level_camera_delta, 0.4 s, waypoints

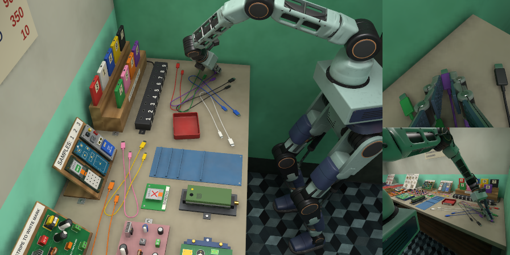R 113 1021 1391, 39 76 51, 79 1 -61, 15. Base. Camera 1044, 0 71 71, 100 0 0

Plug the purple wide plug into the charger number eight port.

R500472500500500500485
